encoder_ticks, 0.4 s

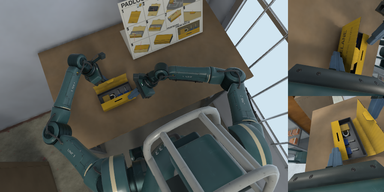R joints 68 21 -84 94 -80 50 -40, 402 106 49, -17 72 -68, 98 19 -5, 0. L joints 63 40 -60 75 -86 93 -46, 510 205 42, -19 -41 -89, -94 -18 28, 0. Torso joints 396. Base. Camera 103 127 1030, 28 -8 -96, -24 -97 1
2821,2288,1091,3112,1134,2622,1598,0,2765,2503,1365,2896,1069,3108,1525,0,396,0,0,2048

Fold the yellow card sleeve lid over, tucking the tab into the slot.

2820,2286,1085,3109,1128,2623,1600,1,2722,2609,1379,3139,995,3001,1606,0,396,0,0,2048
